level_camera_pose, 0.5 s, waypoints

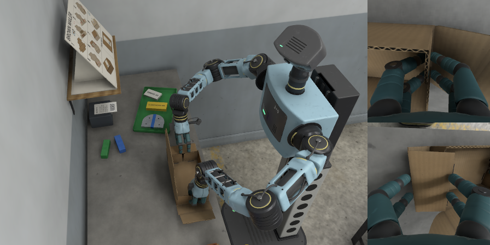R -14 1168 989, 6 95 -31, 18 -31 -93, 62, tips 19 -38 131, 19 40 131, -19 41 131, -19 -37 131. L 34 1223 745, -19 98 5, 19 9 -98, 0, tips 18 8 131, 19 -6 128, -19 -3 130, -19 9 130. Base. Camera 1249, -1 72 70, 100 1 0
R496792497506595469518469407062t500500500i500500500m500500500r500500500 L509806436481598505519509402000t500500500i500500500m500500500r500500500 B500500500

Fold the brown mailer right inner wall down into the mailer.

R496793497508590458517457411060i500498500m500497500r500499501 L509807436481598505519509402000t501490496i500516492m500538466r500464472
